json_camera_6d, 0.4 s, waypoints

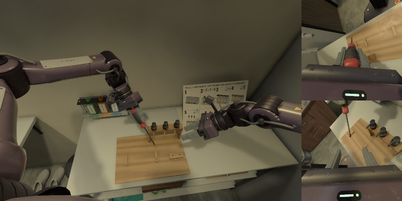R 144 131 562, -74 42 52, 40 -35 85, 56. L -49 86 612, 46 86 22, -75 24 62, 29. Base. Head 16 47. Camera 809, 0 -68 -73
{"right": {"position": [0.144, 0.131, 0.562], "rotation": [-0.537, -0.838, -0.092, 0.401, -0.350, 0.847], "gripper": 0.056}, "left": {"position": [-0.049, 0.086, 0.612], "rotation": [-0.478, 0.453, -0.753, -0.746, 0.243, 0.620], "gripper": 0.029}, "base": [0.000, 0.000, 0.000], "head": [0.280, 0.820]}

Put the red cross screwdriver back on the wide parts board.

{"right": {"position": [0.144, 0.131, 0.562], "rotation": [-0.535, -0.839, -0.094, 0.402, -0.351, 0.846], "gripper": 0.056}, "left": {"position": [0.036, 0.138, 0.605], "rotation": [-0.398, 0.361, -0.844, -0.749, 0.403, 0.526], "gripper": 0.000}, "base": [0.000, 0.000, 0.000], "head": [0.280, 0.820]}
